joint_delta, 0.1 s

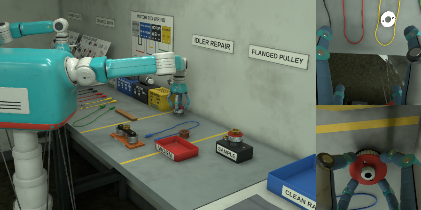R joints 17 97 -28 86 -82 77 -85, 358 -635 46, 0 -1 -100, -14 -99 1, 51, tips 0 -33 122, 32 0 123, 0 32 123, -33 0 122. L joints 105 23 -70 81 -76 96 -8, 418 -29 211, 0 0 -100, 0 -100 0, 126, tips 0 73 123, 73 0 123, 0 -73 123, -73 0 123. Torso joints 420. Base. Camera -1425 -765 649, 94 12 -32, 13 -99 1

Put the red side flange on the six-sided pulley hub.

R503501501500500504500501t500498500i502500500m500502500r498500500 B500500500
